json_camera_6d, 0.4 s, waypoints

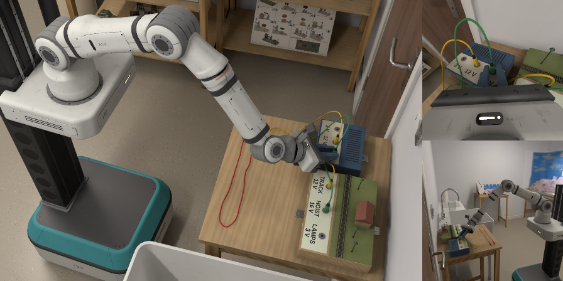R 331 34 1387, 85 7 52, 30 75 -59, 15. Base. Camera 1175, 0 -62 -79
{"arm": {"position": [0.331, 0.034, 1.387], "rotation": [0.433, -0.656, -0.618, 0.303, 0.752, -0.586], "gripper": 0.015}, "base": [0.000, 0.000, 0.000]}

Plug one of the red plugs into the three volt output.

{"arm": {"position": [0.320, 0.031, 1.378], "rotation": [0.453, -0.626, -0.635, 0.273, 0.775, -0.570], "gripper": 0.023}, "base": [0.000, 0.000, 0.000]}
